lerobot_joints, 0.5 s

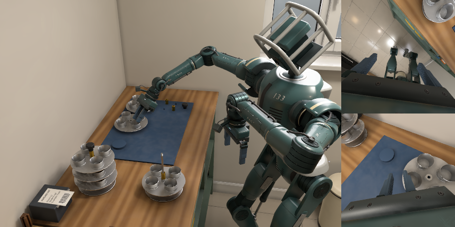R joints 98 73 -117 84 -79 29 -10, 577 -454 97, 65 18 -74, 26 -97 0, 27. L joints 109 42 -88 126 110 -93 84, 329 126 235, 0 0 -100, 0 -100 0, 110. Torso joints 415. Base. Camera 839 1053 1021, -24 -83 -51, -95 30 -4
{"right_j1.pos": 98.1, "right_j2.pos": 73.1, "right_j3.pos": -117.0, "right_j4.pos": 84.4, "right_j5.pos": -78.6, "right_j6.pos": 28.7, "right_j7.pos": -9.9, "right_grip.pos": 24, "left_j1.pos": 108.6, "left_j2.pos": 42.2, "left_j3.pos": -88.3, "left_j4.pos": 125.6, "left_j5.pos": 109.5, "left_j6.pos": -93.3, "left_j7.pos": 84.2, "left_grip.pos": 100, "t1.pos": 415.0, "forward.pos": 0.0, "left.pos": 0.0, "turn_left.pos": 0.0}

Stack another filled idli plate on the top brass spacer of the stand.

{"right_j1.pos": 86.0, "right_j2.pos": 69.1, "right_j3.pos": -106.4, "right_j4.pos": 61.3, "right_j5.pos": -53.1, "right_j6.pos": 35.7, "right_j7.pos": -42.6, "right_grip.pos": 24, "left_j1.pos": 108.6, "left_j2.pos": 42.2, "left_j3.pos": -88.4, "left_j4.pos": 125.6, "left_j5.pos": 109.6, "left_j6.pos": -93.3, "left_j7.pos": 84.2, "left_grip.pos": 100, "t1.pos": 415.0, "forward.pos": 0.0, "left.pos": -0.1, "turn_left.pos": 0.0}
